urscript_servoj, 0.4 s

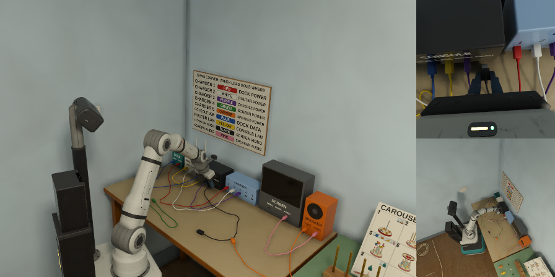R joints -30 24 101 -13 30 25, 607 288 39, 42 12 -90, 26 -97 0, 20. Torso joints 282. Base. Camera -265 -1194 970, 46 81 -36, 87 -49 3
servoj([-0.5262, 0.4218, 1.7604, -0.2259, 0.5289, 0.4332])
rq_move(209)
set_torso([0.282])
set_base([0.000, 0.000, 0.0000])

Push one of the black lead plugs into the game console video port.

servoj([-0.5236, 0.4242, 1.7529, -0.2214, 0.5339, 0.4266])
rq_move(233)
set_base([0.000, 0.000, -0.0003])
